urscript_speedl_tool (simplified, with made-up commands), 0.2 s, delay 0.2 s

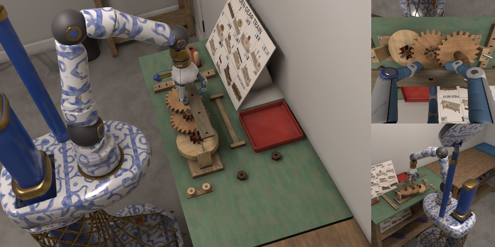R -129 1070 1056, 2 100 2, 27 -2 96, 57, tips 0 -35 146, 31 18 146, -34 20 147. Base. Camera 2092, -10 75 65, 99 13 0

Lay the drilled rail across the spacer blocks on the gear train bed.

speedl(in_tool([0.003, 0.000, 0.006, 0.00, 0.00, 0.00]), a=5)
rq_move(180)
set_thumb([0.000, 0.000, 0.000])
set_index([0.000, 0.000, 0.000])
set_middle([0.000, 0.000, 0.000])
set_base([0.000, 0.000, 0.00])
